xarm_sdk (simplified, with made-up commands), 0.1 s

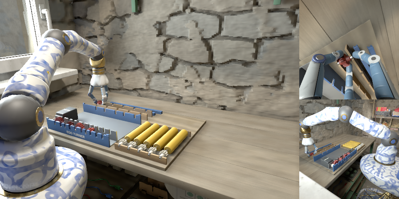R 621 255 44, -1 0 -100, 50 -86 0, 32, tips 0 -25 147, 16 9 147, -23 14 147. Base. Camera -223 -541 433, 81 49 -32, 51 -86 -3
arm.set_servo_cartesian([620.6, 255.0, 44.2, -179.7, 0.3, 30.2])
arm.set_gripper_position(189)
arm.move_thumb(0.0, -25.2, 146.7)
arm.move_index(16.4, 9.4, 147.0)
arm.move_middle(-23.4, 14.2, 146.9)
base.move(0.0, 0.0, 0.0)

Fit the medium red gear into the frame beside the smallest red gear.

arm.set_servo_cartesian([620.6, 255.0, 44.1, -179.7, 0.3, 30.2])
arm.set_gripper_position(169)
arm.move_thumb(0.0, -25.4, 147.1)
arm.move_index(11.4, 6.4, 147.0)
arm.move_middle(-23.8, 13.8, 146.7)
base.move(-0.1, -0.1, 0.0)
